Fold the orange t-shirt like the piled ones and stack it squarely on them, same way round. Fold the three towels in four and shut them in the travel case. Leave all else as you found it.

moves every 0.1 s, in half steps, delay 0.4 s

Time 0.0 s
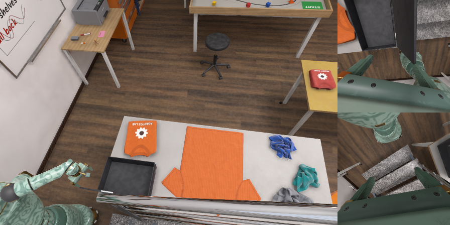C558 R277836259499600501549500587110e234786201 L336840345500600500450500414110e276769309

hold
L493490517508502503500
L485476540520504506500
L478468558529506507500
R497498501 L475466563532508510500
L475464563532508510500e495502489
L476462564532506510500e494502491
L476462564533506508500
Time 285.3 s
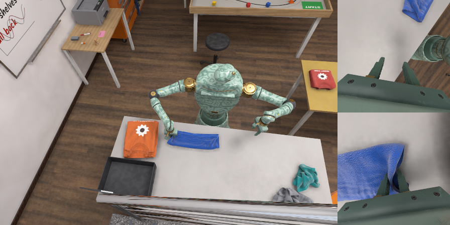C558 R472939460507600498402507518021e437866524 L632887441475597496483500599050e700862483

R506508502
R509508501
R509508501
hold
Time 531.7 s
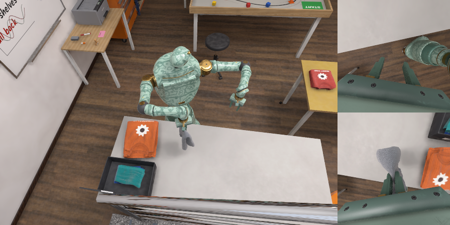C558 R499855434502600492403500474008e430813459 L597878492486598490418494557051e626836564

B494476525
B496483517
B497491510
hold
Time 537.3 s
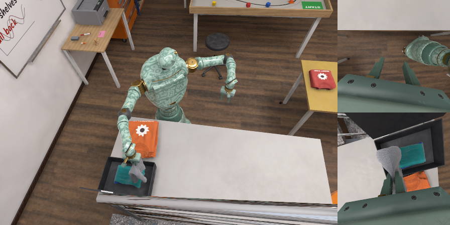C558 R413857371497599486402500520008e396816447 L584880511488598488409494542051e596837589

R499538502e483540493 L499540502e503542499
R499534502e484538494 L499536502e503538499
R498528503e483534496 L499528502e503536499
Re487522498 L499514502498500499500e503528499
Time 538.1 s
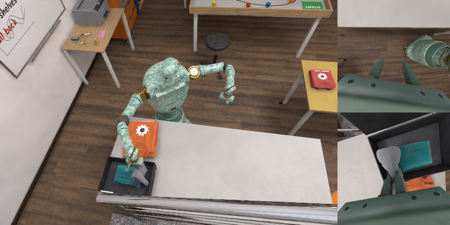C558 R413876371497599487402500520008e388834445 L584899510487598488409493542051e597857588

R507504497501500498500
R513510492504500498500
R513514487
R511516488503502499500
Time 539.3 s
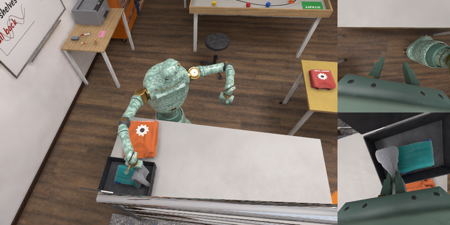C558 R410883369498599489402500520008e390838443 L584899510488598487409494542051e597859589

R464530507498500492500
R464530510497500493500
R466532508497500493500
R467532507498500492500
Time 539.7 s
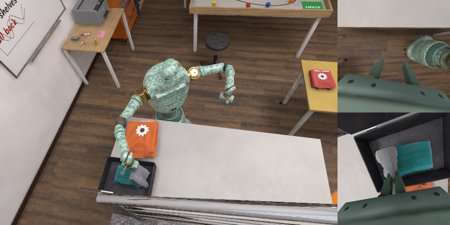C558 R402889371502599489402504520008e382842445 L584899510487598487409494542051e597859589

R468534508499500490500
R469532506498500492500
R469532506498500492500
R468532508498500492500
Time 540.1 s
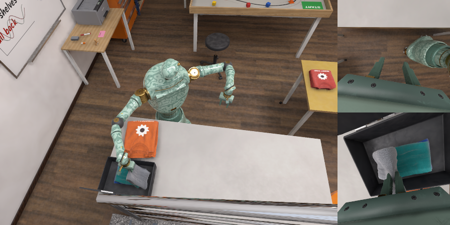C558 R395896372506599488402508519008e374847449 L584899510487598487409494542051e597859589

R468534508498500492500
R468534508498500492500
R464534507497498491500
R461532508498498489500
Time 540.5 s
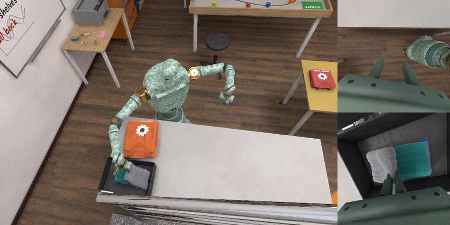C558 R389903373512598487403514518008e369851451 L584899510487598487409494542051e597859589

R461534508498500489500
R461534508498500489500
R463534509497500491500
R463532509498500492500
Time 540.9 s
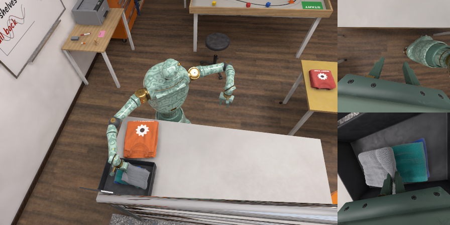C558 R381911375517597486403519517008e365854454 L584899510487598487409494542051e597859589

R466530508499498490500
R468526508498498489500
R472522505497500491500
R474518507498500492500
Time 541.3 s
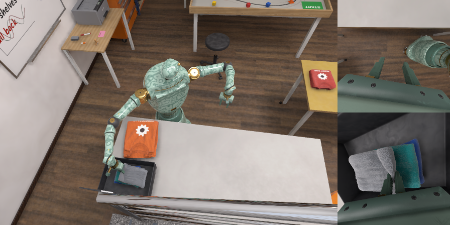C558 R374918376524596484405526517008e362857457 L584899510487598487409494542051e597859589

R484512506
R493506503499500497500
hold
hold
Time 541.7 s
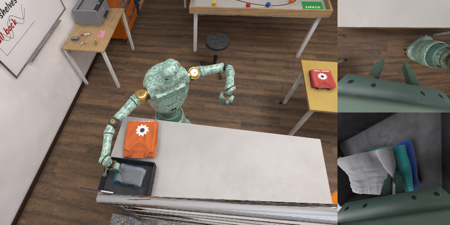C558 R367924378531594483407533515008e361860458 L584899510487598487409494542051e597859589

R491504499501500503500
R483508496502500508527
R485506497502500508500
R491500499503500507500
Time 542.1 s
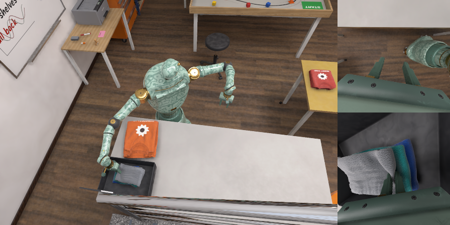C558 R366925378532593483407535515008e361861458 L584899510487598487409494542051e597859589

R494496501502500508500
R494494501501502510500
R489494502503502514500
R482492502504502519500
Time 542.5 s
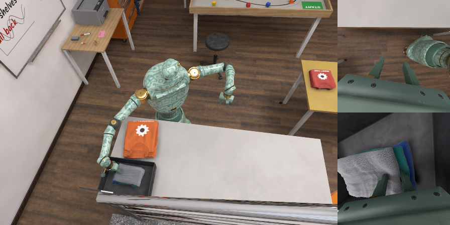C558 R363926378528595484406531515035e363862456 L584899510488598487409494542051e597859589

R481492504503502524500
R481492504503502524500
R483490503504502519500
R489488502504502515500
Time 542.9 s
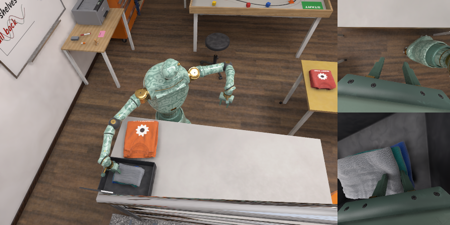C558 R361925378520597486404522517035e362860456 L584899510488598487409494542051e597859589

R490486501502502511500
R492482502502502511515
R499466504
R509448504
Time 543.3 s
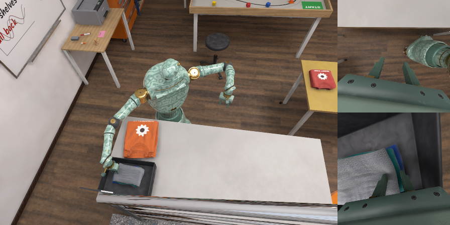C558 R358923378505599488402507519035e362858456 L584899510488598487409494542051e597859589

R514440504
R518438505500500500519
R538440508
R557444512
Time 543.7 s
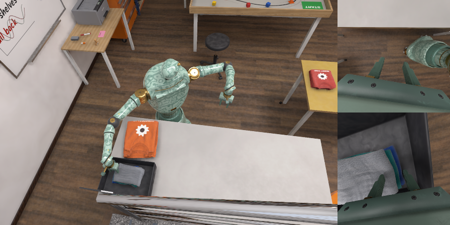C558 R357917379498599489402500520050e362856456 L584899510488598488409494542051e597859589

R569444515
R572444515
R570444514
R566448513
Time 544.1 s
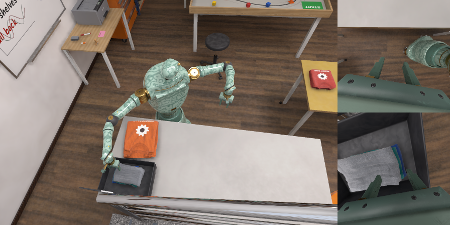C558 R363905380498599489402500520069e360852458 L584899510488598488409494542051e597859589

R542468509
R515488503
hold
hold
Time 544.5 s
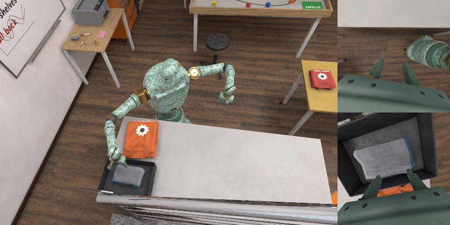C558 R378893383498599489402500520069e360848458 L584899510488598488409494542051e597859589

R513488506491492496471
R525478510480484494500
R529472510476480493500
R529472510476478493500
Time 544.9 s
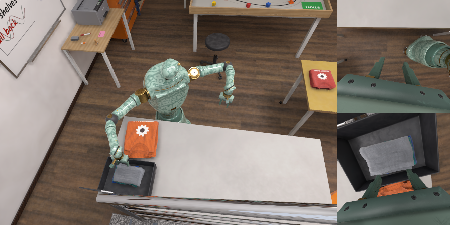C558 R382890383498599490402500520069e361847458 L584899510488598488409494542051e597859589

R530474508476478493500
R530474508476480493500
R529474510476480493500
R529474510476480493500
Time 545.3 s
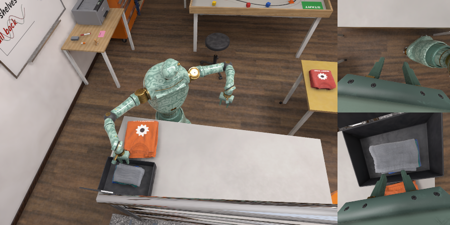C558 R387886385504597476400506508040e357848462 L584899511488598487409494542051e597859589

R529474510476478493500
R529474510476478493500
R530472508477480492500
R530472508477480492500
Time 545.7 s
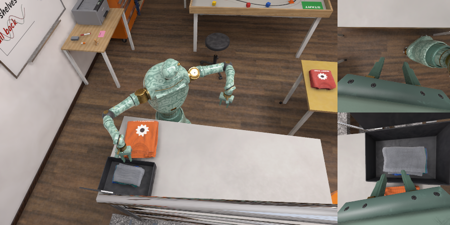C558 R393881387513591461401510491040e351850468 L584899510487598488409494542051e597859589

R529474510476478493500
R529474510476478493500
R529474510476480493500
R530474508477480494500
